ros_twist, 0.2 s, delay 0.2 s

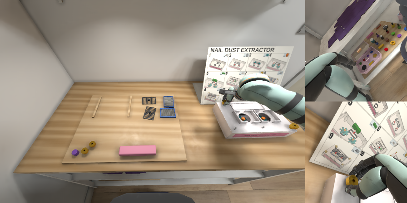R 545 -360 881, 0 2 -100, 89 -45 -1, 17, tips 12 24 104, 20 54 105, 5 54 105. L 70 331 469, 0 0 -100, -100 0 0, 81, tips 13 10 103, 18 -89 104, 3 -89 105. Base. Head 0 38. Camera 175 -1 1309, 66 0 -75, 0 -100 0

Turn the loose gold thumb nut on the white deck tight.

right_twist: {linear: {x: 0.000, y: 0.001, z: 0.002}, angular: {x: -0.04, y: 0.00, z: -1.44}}
right_gripper: {position: 0.002}
right_thumb: {thumb_x: 0.000, thumb_y: 0.000, thumb_z: 0.000}
right_index: {index_x: 0.000, index_y: 0.000, index_z: 0.000}
right_middle: {middle_x: 0.000, middle_y: 0.000, middle_z: 0.000}
left_twist: {linear: {x: 0.000, y: 0.000, z: 0.000}, angular: {x: 0.00, y: 0.00, z: 0.00}}
left_gripper: {position: 0.081}
left_thumb: {thumb_x: 0.000, thumb_y: 0.000, thumb_z: 0.000}
left_index: {index_x: 0.000, index_y: 0.000, index_z: 0.000}
left_middle: {middle_x: 0.000, middle_y: 0.000, middle_z: 0.000}
cmd_vel: {linear: {x: 0.000, y: 0.000}, angular: {z: 0.00}}
head: {pan: 0.00, tilt: 0.00}
